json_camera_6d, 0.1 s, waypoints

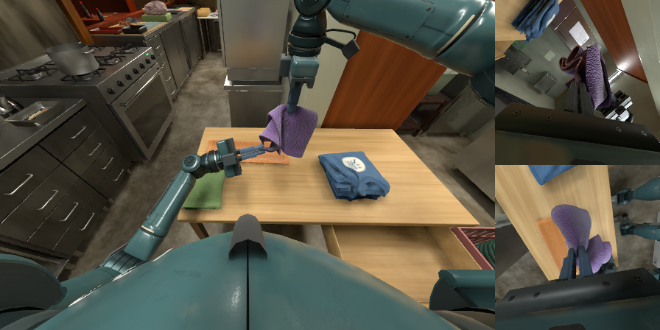R 114 -152 427, 1 63 77, -9 77 -63, 7. L 40 -46 498, 97 -25 -4, -25 -94 -21, 3. Base. Head 0 49. Camera 1349, 0 -66 -75
{"right": {"position": [0.114, -0.152, 0.427], "rotation": [0.996, 0.064, -0.060, -0.088, 0.772, -0.630], "gripper": 0.007}, "left": {"position": [0.040, -0.046, 0.498], "rotation": [-0.018, -0.215, 0.977, -0.249, -0.945, -0.212], "gripper": 0.003}, "base": [0.000, 0.000, 0.000], "head": [0.001, 0.851]}

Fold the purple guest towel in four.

{"right": {"position": [0.114, -0.149, 0.440], "rotation": [0.996, 0.063, -0.058, -0.085, 0.776, -0.625], "gripper": 0.004}, "left": {"position": [0.032, -0.045, 0.494], "rotation": [-0.016, 0.036, 0.999, -0.215, -0.976, 0.032], "gripper": 0.000}, "base": [0.000, 0.000, 0.000], "head": [0.015, 0.848]}
